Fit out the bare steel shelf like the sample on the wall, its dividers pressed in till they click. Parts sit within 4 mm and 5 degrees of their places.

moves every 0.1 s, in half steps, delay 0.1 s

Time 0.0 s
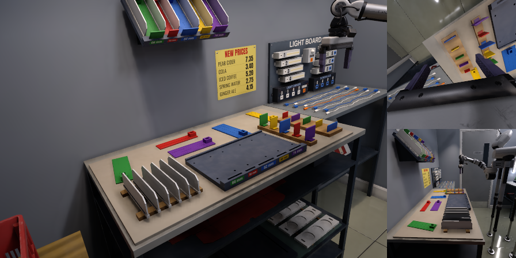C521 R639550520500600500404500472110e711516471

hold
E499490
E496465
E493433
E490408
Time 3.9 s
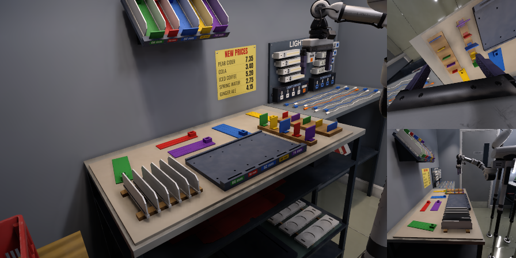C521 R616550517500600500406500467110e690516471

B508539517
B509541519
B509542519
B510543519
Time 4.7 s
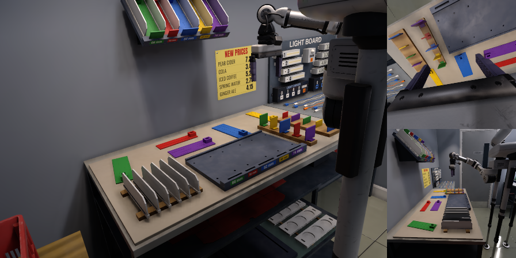C521 R563550506500600500410500457110e641516469

B509542519
B509540518
B509538517
B508535516
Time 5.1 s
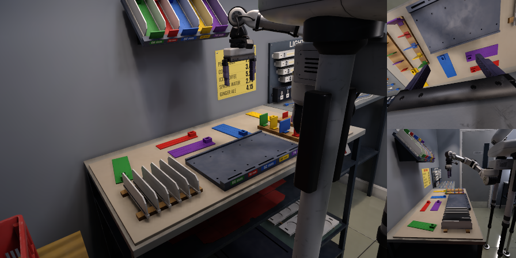C521 R536550498500600500412500452110e617516466

B507532515
B506529513
B506525511
B505521510
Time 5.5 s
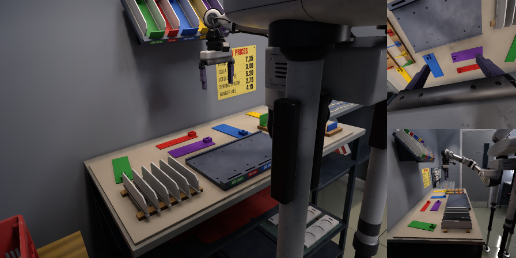C521 R514550490500600500415500448110e594516461

B504517508
B503513506
B502508504
B501504502
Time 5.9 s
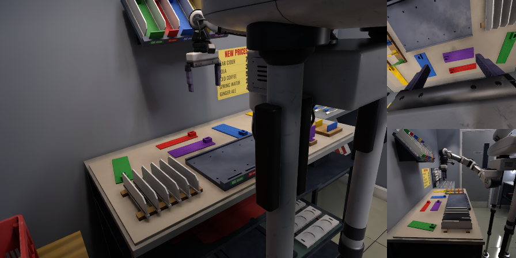C521 R504550487500600500416500446110e586516460

hold
hold
hold
hold
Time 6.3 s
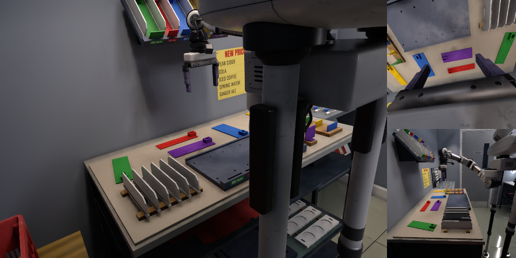C521 R503550486500600500416500445110e585516460

R498508495500510500500
R495518488500524500460
R489526478500542500460
R485528469500558500460
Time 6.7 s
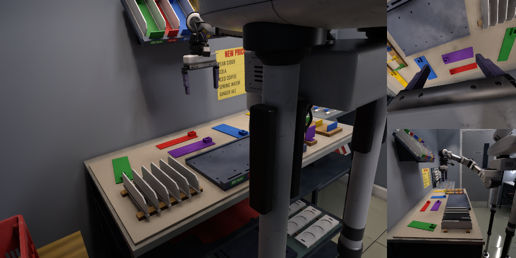C521 R502552485500600500410500456110e586515459

R483532464500568500500e500500500
R484534462500572500500e498520512
R482536463499574502460e497522514
R482538463499576502460e495520513
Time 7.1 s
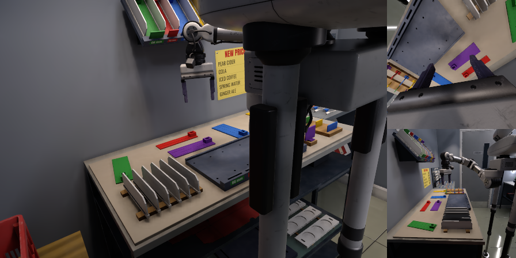C521 R498559477500600500400500505077e586515459

R482538461500576500460e492514511
R481540460500574500460e491516513
R482540461500574500460e489514512
R482540461500576500472e487518516
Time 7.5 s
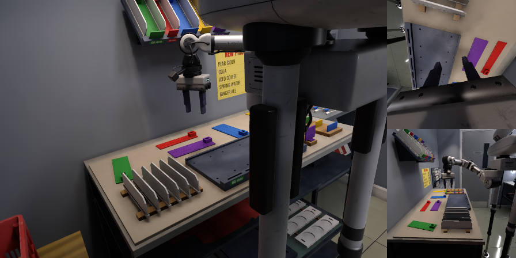C521 R494569467500600500422500563036e583519462

R482540461500576500500e487516516
R482540463499574502500e485504510
R482540463499574502500e483512514
R482538461500574500500e479508514
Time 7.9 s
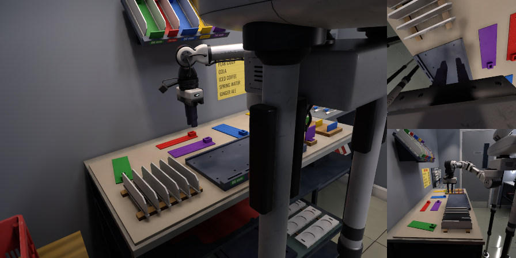C521 R490577460500600500461500592022e581521465

R482540461500576500500e478512515
R482538461500576500500e477514517
R482538461500574500500e473500513
R482538463500574500500e472504514
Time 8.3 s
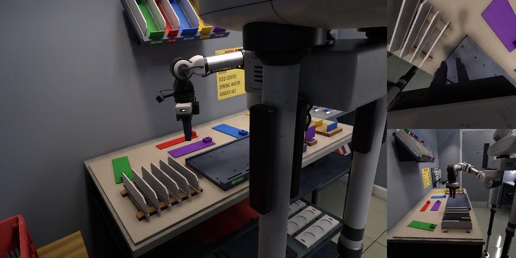C521 R487585452500600500516500599022e576524468

R482536461500576500500e468514517
R482536463499574502500e466506513
R482534465500568500500e466490509
R485530469500560500500e468488505
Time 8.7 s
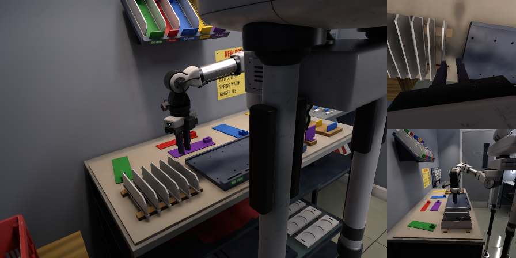C521 R482594443500600500569500572022e567524471

R490524476500544500500e478510511
R493520487500526500500e487530516
R497512494499512502500e494528511
Re501512503
